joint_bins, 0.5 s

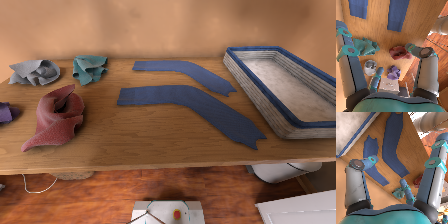R joints 91 41 -65 107 99 -97 -12, 388 -85 244, 0 0 -100, -15 99 0, 68, tips 0 -45 123, 96 0 109, 0 36 124, -96 0 109. L joints 84 53 -62 108 -82 99 -46, 424 173 237, 0 0 -100, -48 -88 0, 69, tips 0 46 124, 96 0 108, 0 -37 124, -96 0 108. Torso joints 510. Base. Head 0 48. Camera 155 0 232, 67 0 -74, 0 -100 0

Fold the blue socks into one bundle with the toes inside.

112 133 123 122 111 134 95 93 128 135 128 128 128 127 128 129 128 128 128 127 125 103 119 91 110 121 56 61 128 112 124 127 128 130 128 147 120 129 128 130 128 128 128 128 128 128
